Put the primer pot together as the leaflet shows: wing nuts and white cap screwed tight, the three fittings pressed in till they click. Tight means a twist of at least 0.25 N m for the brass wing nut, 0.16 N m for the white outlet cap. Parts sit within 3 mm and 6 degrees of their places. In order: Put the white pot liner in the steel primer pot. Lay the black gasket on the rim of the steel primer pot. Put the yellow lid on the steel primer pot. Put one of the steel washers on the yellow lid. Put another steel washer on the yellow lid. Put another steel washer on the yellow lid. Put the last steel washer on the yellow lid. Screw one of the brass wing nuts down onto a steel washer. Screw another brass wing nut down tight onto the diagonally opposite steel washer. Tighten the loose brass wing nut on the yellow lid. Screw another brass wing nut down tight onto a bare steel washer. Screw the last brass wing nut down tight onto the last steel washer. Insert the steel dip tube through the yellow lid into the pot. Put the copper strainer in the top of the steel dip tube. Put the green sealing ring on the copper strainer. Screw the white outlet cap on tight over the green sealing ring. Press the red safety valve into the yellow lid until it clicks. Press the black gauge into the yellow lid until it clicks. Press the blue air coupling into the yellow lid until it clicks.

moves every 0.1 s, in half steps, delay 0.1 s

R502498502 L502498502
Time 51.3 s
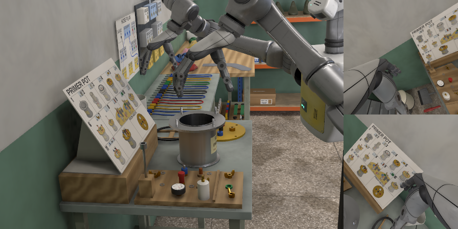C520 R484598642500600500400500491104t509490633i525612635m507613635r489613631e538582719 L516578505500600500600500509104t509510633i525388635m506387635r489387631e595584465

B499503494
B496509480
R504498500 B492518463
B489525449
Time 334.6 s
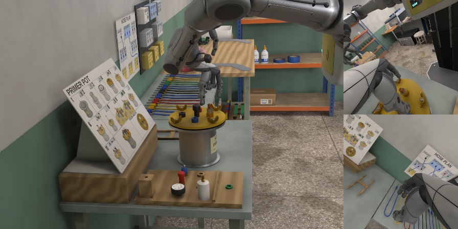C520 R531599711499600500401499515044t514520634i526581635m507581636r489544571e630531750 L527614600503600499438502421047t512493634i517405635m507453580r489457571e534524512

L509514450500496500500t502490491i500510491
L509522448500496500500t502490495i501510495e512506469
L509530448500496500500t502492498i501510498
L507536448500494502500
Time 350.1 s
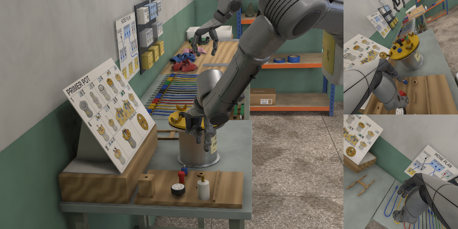C520 R531599711499600500401499515044t514520634i526581635m507581636r489544571e630530750 L516635548500600501541501409028t514480634i517418636m507453580r489456571e560528471

L493546436498466502500
L494540454498474502500
L496538466498480502500
L497534476500486500500
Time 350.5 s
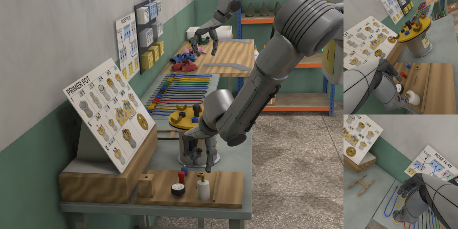C520 R531599711499600500401499515044t514520634i526581635m507581636r489544571e630531750 L514645535500600500561500421029t514480634i517418636m507453580r489456571e566536464

L501528486500492500500
L500520492500496502500
L502508498500498502500
hold
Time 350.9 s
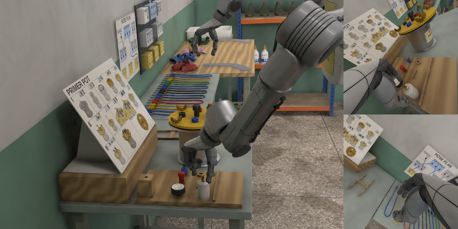C520 R531599711500600500401500515044t514520634i526581635m507581636r489544571e630531750 L513651532500600500566500425029t514480634i517418636m507453580r489456571e568541463

hold
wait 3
L502498502
hold
hold
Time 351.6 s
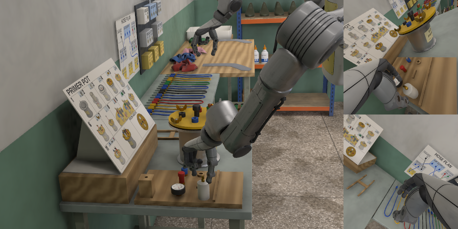C520 R531599711500600500401500515044t514520634i526581635m507581636r489544571e630531750 L513651533500600500566500425029t514480634i517418636m507453580r489456571e568542463

hold
L504506502
L506514504
L506522504
L504526502
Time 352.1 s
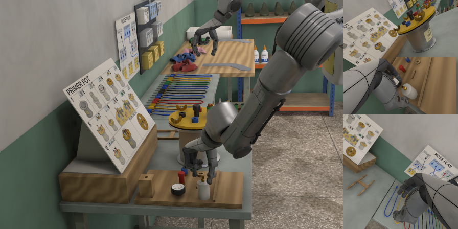C520 R531599711500600500401499515044t514520634i526581635m507581636r489544571e630531750 L514653533500600500566500425029t514480634i517418636m507453580r489456571e567543463

L504522500
L504514500
L502504500
hold
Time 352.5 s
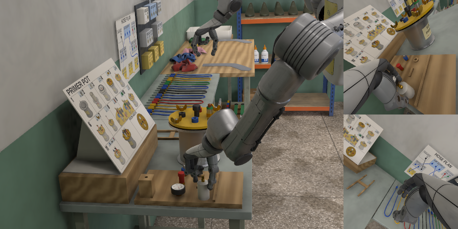C520 R531599711500600500401500515044t514520634i526581635m507581636r489544571e630531750 L514657534500600500566500425029t514480634i517418636m507453580r489456571e567547463

hold
Lt500499501i500503500
Lt501495501i500507500
hold
Lt501495500i500507500
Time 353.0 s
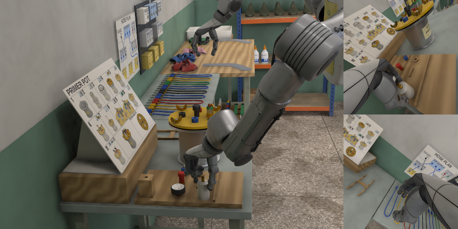C520 R531599711500600500401500515044t514520634i526581635m507581636r489544571e630531750 L514657534500600500566500425026t514479634i517421636m507453580r489456571e567548463

Lt501495500i500507500
Lt501495500i500507500
Lt500498499i500503499
Lt501486496i502515495m500500498r500500498
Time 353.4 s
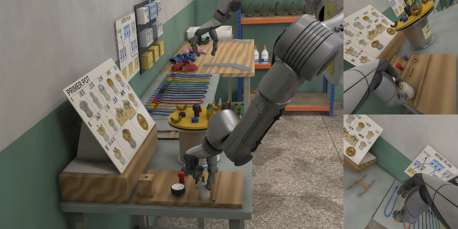C520 R531599711500600500401500515044t514520634i526581635m507581636r489544571e630531750 L514657534500600500566500425018t514475635i516427636m507453580r489456571e567548463

Lt502473491i504527489m500500496r500500497
Lt504464487i506534485r500500497
Lt504464487m500500497r500500497
Lt503465487m500500497r500500497
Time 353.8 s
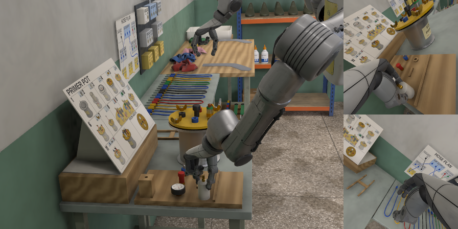C520 R531599711500600500401500515044t514520634i526581635m507581636r489544571e630531750 L514657534500600500566500425016t515474634i516430635m507453577r489456569e567548463

Lt503465487m500500497r500500497
Lt503465487m500500497r500500497
Lt503465487m500500497r500499497
L502496500t503465487m500500497r500499497
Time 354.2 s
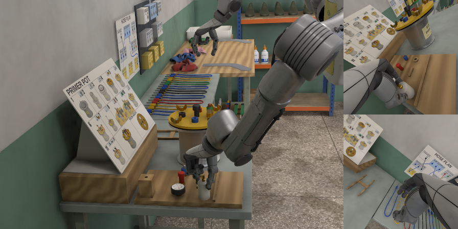C520 R531599711500600500401500515044t514520634i526581635m507581636r489544571e630531750 L514657534500600500566500425016t515473634i516430635m507453573r489456565e567548463

L502484500t503465487m500500497r500499497
L502470500t503465487m500500497
L502462506500496500500t503465487m500499498r500499498
L499460512500492500500t503465487m500499498
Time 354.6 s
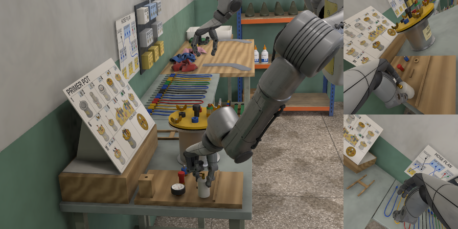C520 R531599711500600500401500515044t514520634i526581635m507581636r489544571e630531750 L514654534500600500566500425016t515473634i516430635m507453570r489455561e567545463

L497458520500488500500t503465487m500499499r500498499
L495454528500484500500t503465487
L492446540498476500500t503465487
L491438550498468500500t503465487e468446538
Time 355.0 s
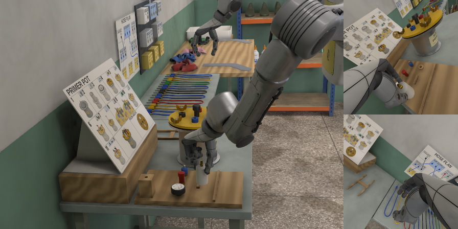C520 R531599711500600500401500515044t514520634i526581635m507581636r489544571e630531750 L513646538500600501572501431016t515473634i516430635m507452568r489453560e565536466

L489428563500462500500t502465487e468456540
L488422573500456500500t502465487e466472540
L488420579498456500500t502465487e460486544
L492424578498458500500t502465487e455486550
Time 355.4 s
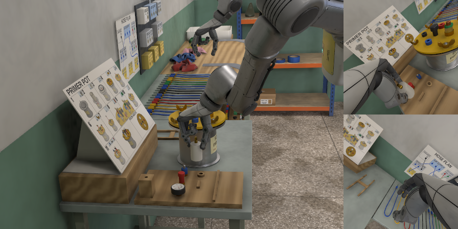C520 R531599711500600500401500515044t514520634i526581635m507581636r489544571e630531750 L510631551500600501588501453016t515473634i516430635m507452568r489453560e559527473

L494436568498466500500t502465487
L499448558498472502500t502465487
L501456552498476502500t502465487
L507464548500478502500t502465487
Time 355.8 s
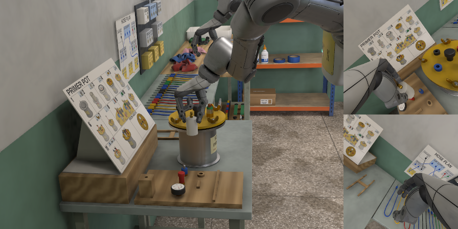C520 R531599711500600500401500515044t514520634i526581635m507581636r489544571e630531750 L508617565500600500598500478016t515473634i516430635m507452568r489453560e550522484

L513468549500476500500t502465487
L517470551500474500500t502465487e464474572
L523472555500474500500t502465487e465470584
L529474560498472502500t502465487
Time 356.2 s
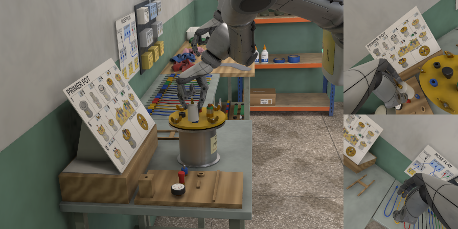C520 R531599711500600500401500515044t514520634i526581635m507581636r489544571e630531750 L510610576500600500600500496016t515473634i516430635m507452568r489453560e543517496

L537474566498468500500t502465487
L542476572500466500500t502465487
L546480573500464500500t502465487e477474623
L544484568500466500500t502465487i506533486e487474622
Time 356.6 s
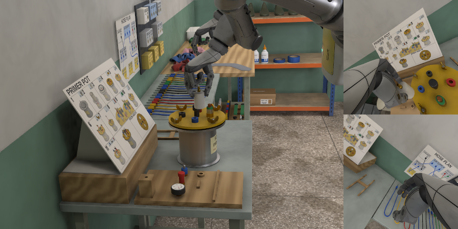C520 R531599711500600500401500515044t514520634i526581635m507581636r489544571e630530750 L517605590500600500598500519016t515473634i516430635m507452568r489453560e537511517

L539492558498472500500t501465487e492486604
L532500546498478500500t501465487
L520508529500484500500t501465487
L513514515500490500500t502465487
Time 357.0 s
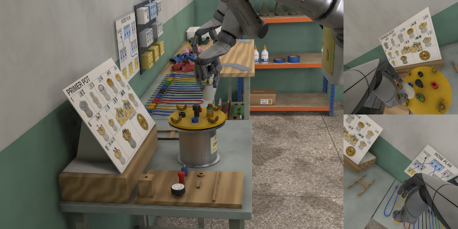C520 R531599711500600500401500515044t514520634i526581635m507581636r489544571e630531750 L525604603499600499592501540016t515473634i518430635m507452568r489453560e534508539

L508510504t502465487
Lt502465487
Lt502465487
Lt502465487
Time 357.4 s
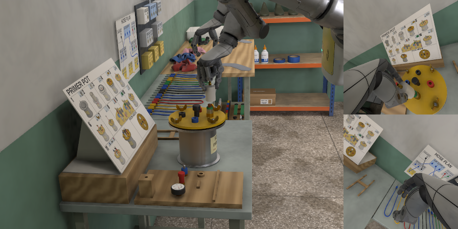C520 R531599711500600500401500515044t514520634i526581635m507581636r489544571e630531750 L527606606499600499590501544016t515473634i518430635m507452568r489453560e534509544

Lt502465487
Lt502465487
L500500496t502465487
Lt502465487
Lt502465487
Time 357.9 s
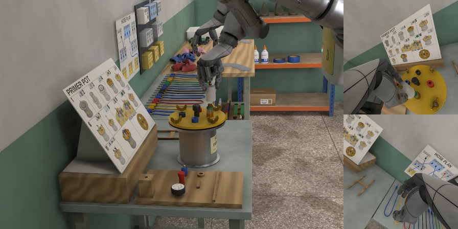C520 R531599711499600500401500515044t514520634i526581635m507581636r489544571e630531750 L527606606500600499590501544016t515473634i518430635m507452568r489453560e534509543

Lt502465487
Lt502465487
Lt502465487
L502500498t502465487
L500504498t502465487
L500506500t502465487
L498508500t502465487
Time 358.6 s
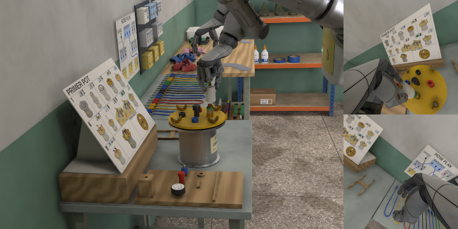C520 R531599711499600500401500515044t514520634i526581635m507581636r489544571e630531750 L527607606500600499590501544016t515473634i518430635m507452568r489453560e533510544

L498508500t502465487
L500508500t502465487
L500510500t502465487
L502510498t502465487
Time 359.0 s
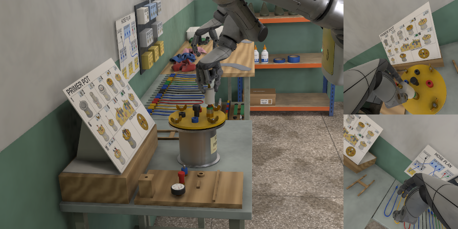C520 R531599711500600500401500515044t514520634i526581635m507581636r489544571e630531750 L526609606500600499590501544016t515473634i518430635m507452568r489453560e533512544

L502510498t502465487
L502510496t502465487
L502510496t502465487
L502508498t502465487
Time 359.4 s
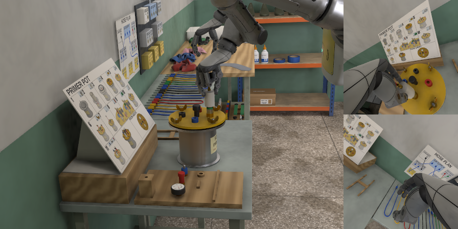C520 R531599711499600500401500515044t514520634i526581635m507581636r489544571e630531750 L526611606500600499590501544016t515473634i518430635m507452568r489453560e532514545

L502508498t502465487
L502510498t502465487
L502510496t502465487
L502510496t503465487
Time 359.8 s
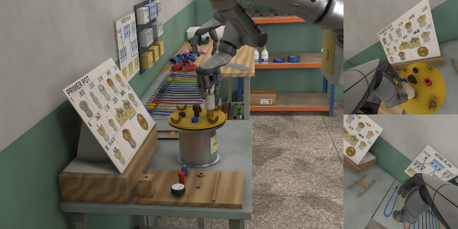C520 R531599711499600500401499515044t514520634i526581635m507581636r489544571e630531750 L526614606500600499590501544016t515473634i518430635m507452568r489453560e531516546

L502510498t503465487
L502510498t503465487
L502510498t503465487
L502510496t503465487
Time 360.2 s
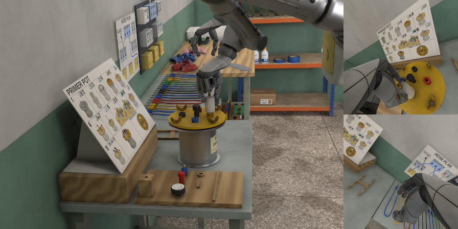C520 R531599711499600500401500515044t514520634i526581635m507581636r489544571e630531750 L526616606500600499590501544016t515473634i518430635m507452568r489453560e531518546

L502508496t503465487
L502508498t503465487e500504508
L502510498t503465487
L502498498t503465487
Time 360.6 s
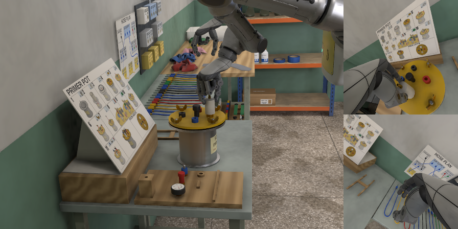C520 R531599711499600500401499515044t514520634i526581635m507581636r489544571e630531750 L526618606499600499590501544016t515473634i518430635m507452568r489453560e530519547

Lt503465487
Lt503465487
Lt503465487
Lt503465487
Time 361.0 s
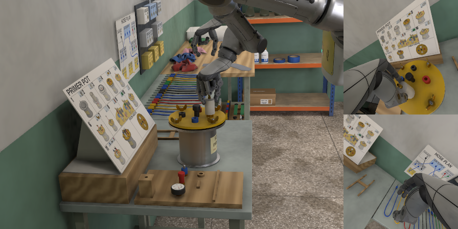C520 R531599711500600500401500515044t514520634i526581635m507581636r489544571e630531750 L526618606500600499590501544016t515473634i518430635m507452568r489453560e530519547

Lt503465487
Lt503465487
Lt503465487
Lt503465487
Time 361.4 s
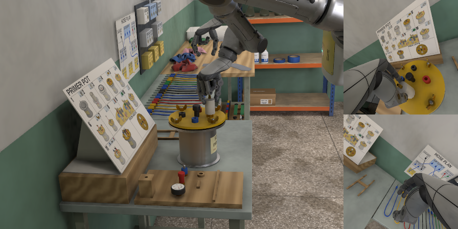C520 R531599711499600500401499515044t514520634i526581635m507581636r489544571e630531750 L526618606499600499590501544016t515473634i518430635m507452568r489453560e530518547

L502502498t503465487
L502504498t503465487
L502506496t503465487
L502506496t503465487
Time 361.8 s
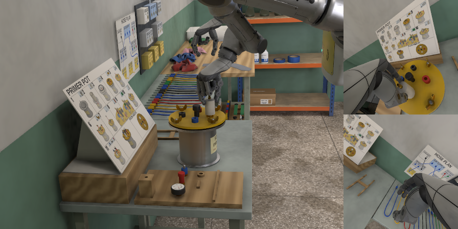C520 R531599711500600500401500515044t514520634i526581635m507581636r489544571e630531750 L526619606500600499590501544016t515473634i518430635m507452568r489453560e530519547

L502504498t503465487
L502504498t503465487
L502504496t503465487
L502506496t503465487
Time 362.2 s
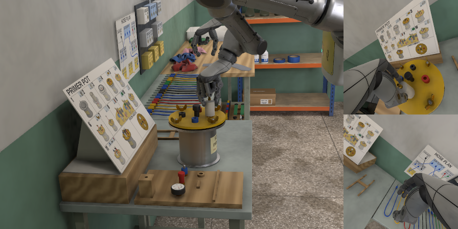C520 R531599711500600500401500515044t514520634i526581635m507581636r489544571e630531750 L526620607499600499590501544016t515473634i518430635m507452568r489453560e530520547

Lt503465487
Lt503465487
L502504496t503465487
L502502496t503465487
Lt503465487
L504500496t503465487i504532486
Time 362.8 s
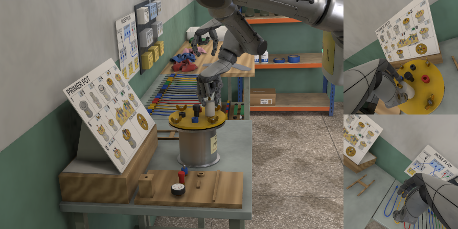C520 R531599711500600500401500515044t514520634i526581635m507581636r489544571e630531750 L526620607499600499590501544016t515473634i518430635m507452568r489453560e530520547

L504498494t503465487
L502500494t504465487i504533486
L500498496t504465487
L498498498t504465487
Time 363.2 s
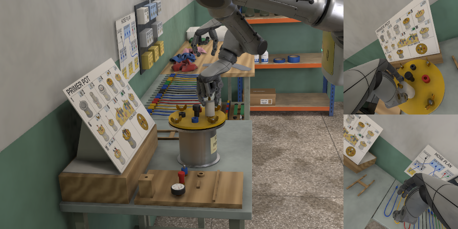C520 R531599711500600500401500515044t514520634i526581635m507581636r489544571e630531750 L526620606499600499590501544016t515473634i519430635m507452568r489453560e530520547

L500500496t504465487
L500502496t504465487i505532487
L500506496t504465487
Lt504465487
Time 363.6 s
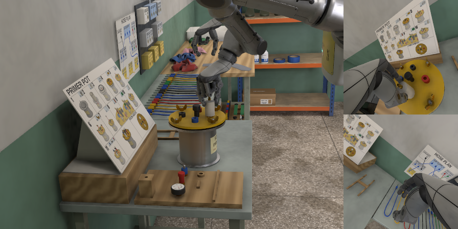C520 R531599711499600500401499515044t514520634i526581635m507581636r489544571e630531750 L526620607499600499590501544016t515473634i517430635m507452568r489453560e530520547

L500506494t504465487
L498504494t504465487
L500502498t504465487
L500502496t504465487
L500504494t504465487
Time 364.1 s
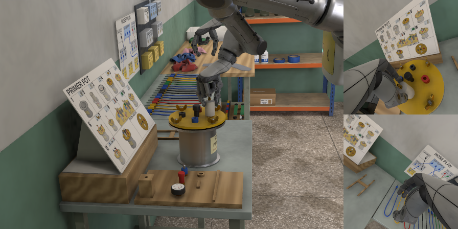C520 R531599711499600500401499515044t514520634i526581635m507581636r489544571e630531750 L526620607499600499590501544016t515473634i516430635m507452568r489453560e530520547

L502504494t504465487
Lt504465487
L502506496t504465487
L502504496t504465487
L504502496t504465487
L504502498t504465487
L504500498t503465486
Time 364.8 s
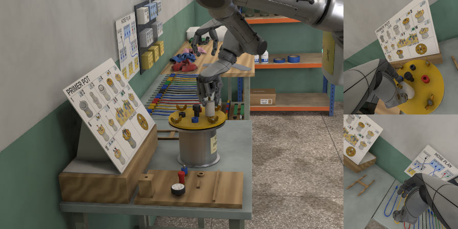C520 R531599711499600500401499515044t514520634i526581635m507581636r489544571e630531750 L526620607499600499590501544016t515473634i516430635m507452568r489453560e530520547

L506498496t503465486i506532486
L508500496t503465487
L508498496t503466487i506533486
L504496494t503466487
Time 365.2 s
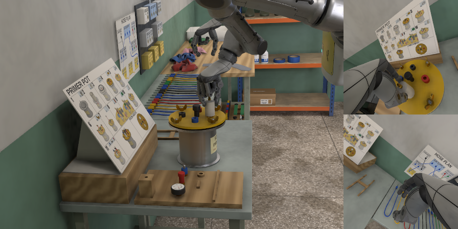C520 R531599711500600500401500515044t514520634i526581635m507581636r489544571e630531750 L526620607499600499590501544015t515472634i516429635m507452568r489453560e530520548

L502498496t503467488
L502502496t503466487
L502504496t503466487
L502506496t503466487
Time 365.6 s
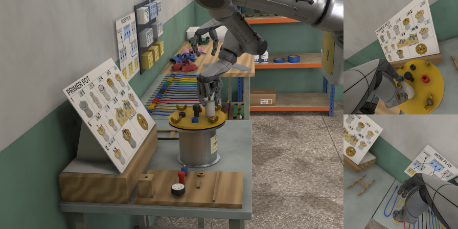C520 R531599711499600500401499515044t514520634i526581635m507581636r489544571e630531750 L526620607499600499590501544016t515472634i516429635m507452568r489453560e530520547

L502508496t503466487
L504506494t503466487
L504504492t503466487
L500502494t502466488
L500504494t502466487
Lt502466487
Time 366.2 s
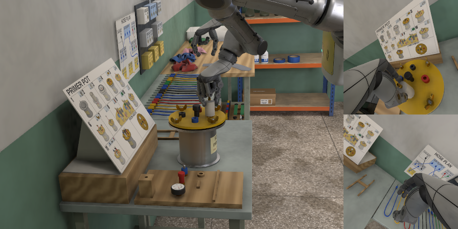C520 R531599711500600500401500515044t514520634i526581635m507581636r489544571e630531750 L526620607499600499590501544016t515472634i516429635m507452568r489453560e530521547

L500504496t502466487
Lt502466487
Lt502466487
L500500492t502466487
L501500490t502465487
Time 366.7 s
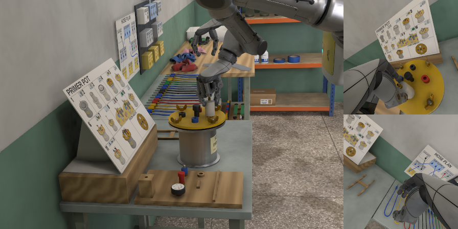C520 R531599711499600500401499515044t514520634i526581635m507581636r489544571e630531750 L526620607499600499590501544016t515473634i516430635m507452568r489453560e530521547

L498500492t502465487
L498498492t502465487
L500500494t502465487
L500502496t502465487
L500502496t502465487
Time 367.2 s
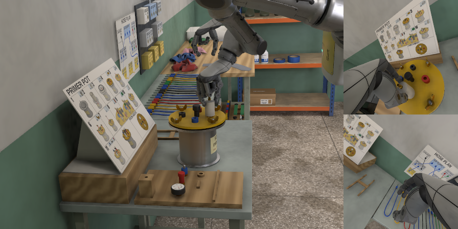C520 R531599711499600500401499515044t514520634i526581635m507581636r489544571e630531750 L526620607499600499590501544016t515473634i517430635m507452568r489453560e530521547

L502504496t502465487
Lt502465487
L498502496t502465487
Lt502465487
L498500494t502465487
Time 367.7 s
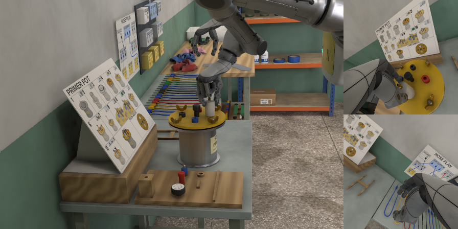C520 R531599711499600500401499515044t514520634i526581635m507581636r489544571e630531750 L526620607499600499590501544016t515473634i516430635m507452568r489453560e530521547

L496498496t502465487
L498498498t502465487
L500500498t502464487i506531487
L500502498t502464487
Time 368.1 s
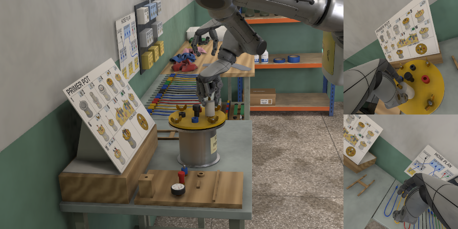C520 R531599711499600500401499515044t514520634i526581635m507581636r489544571e630531750 L525620607500600499590501544016t515474634i516431635m507452568r489453560e530521547

L500504498t502464487i506531487
Lt502464487
L500504498t502464487
L500502500t502464487
L500502502t502464487
L500500502t502464487
L502498502t502464487
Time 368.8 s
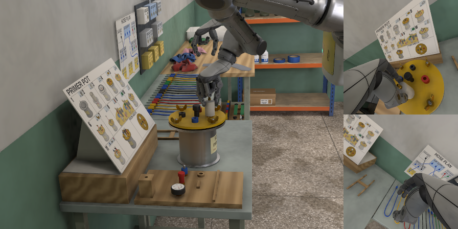C520 R531599711499600500401499515044t514520634i526581635m507581636r489544571e630531750 L525620607499600499590501544016t515474634i516430635m507452568r489453560e530521547

Lt502464487
L504500500t502464487
L504502500t502464487
L502504498t501464486
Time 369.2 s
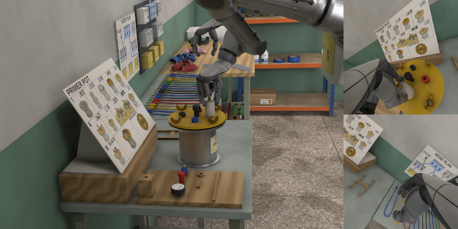C520 R531599711500600500401500515044t514520634i526581635m507581636r489544571e630531750 L526620607499600499590501544016t515473634i516430635m507452568r489453560e530521547

Lt501465486i506532486
L504504500t501464486
L506502502t501465487
L506500502t501465487
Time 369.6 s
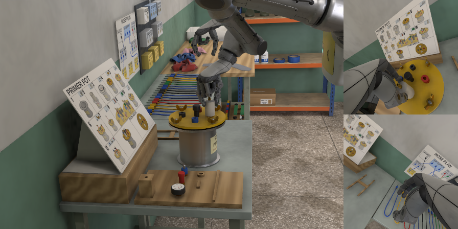C520 R531599711499600500401499515044t514520634i526581635m507581636r489544571e630531750 L526620607499600499590501544016t515472633i517429635m507452568r489453560e530521548

L502502500t501466487
L500504498t501466487
Lt501466487
L502506498t501465487
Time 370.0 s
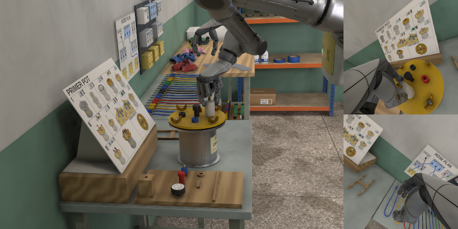C520 R531599711499600500401499515044t514520634i526581635m507581636r489544571e630531750 L526620607499600499590501544016t515473633i517429635m507452568r489453560e530521548

Lt501466487
L502504498t501466487
L504500500t501466487
L504502498t501466487
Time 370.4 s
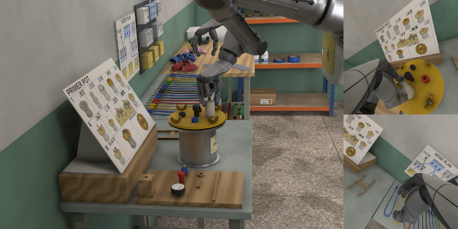C520 R531599711499600500401500515044t514520634i526581635m507581636r489544571e630531750 L526620607499600499590501544016t515473633i517429635m507452568r489453560e530521547

Lt500466487
L504504498t500466487
Lt500466487
L504506496t500466487
L504504496t500466487
L508502496t500466487
L506502498t500466487
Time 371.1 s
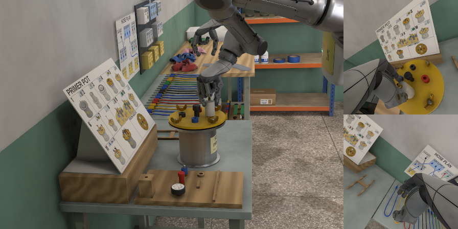C520 R531599711499600500401499515044t514520634i526581635m507581636r489544571e630531750 L526620607499600499590501544016t515473633i517429635m507452568r489453560e529521547

L502504498t500466488i505534486
Lt500466488
L502506498t500466487
Lt500466487
